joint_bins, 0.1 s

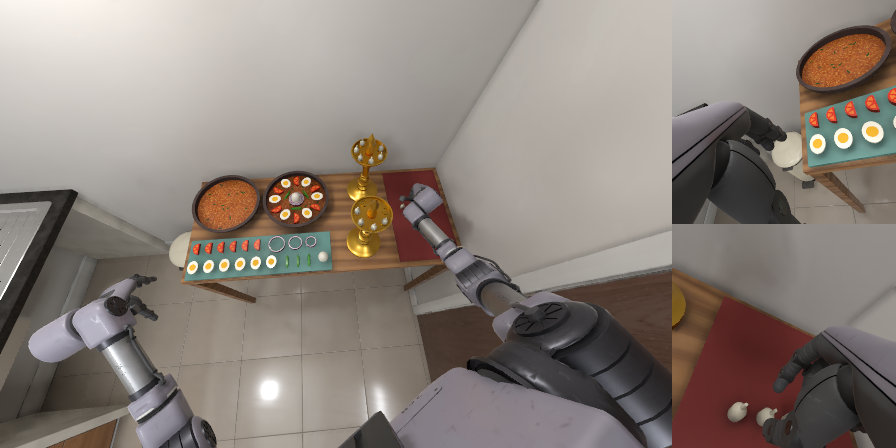R joints 4 29 63 -3 -43 57, 442 -602 890, 2 -2 -100, 63 -78 3, 15, tips 15 26 124, 22 67 125, 5 43 74, -11 40 66, -27 37 59. L joints 23 17 89 22 -79 -6, 583 361 1063, -7 -3 -100, -99 11 7, 96, tips 15 12 123, 26 -105 124, 5 -106 125, -16 -106 122, -40 -102 103. Torso joints 653. Base. Camera 210 -35 1744, 35 -24 -90, -57 -82 0

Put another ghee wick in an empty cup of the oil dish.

133 123 119 123 132 128 37 128 129 128 128 128 128 128 128 128 128 128 128 128 128 128 128 128 128 128 128 128 255 128 128 128 128 128 128 128 128 128 128 128 128 128 128 128 128 128 128 128
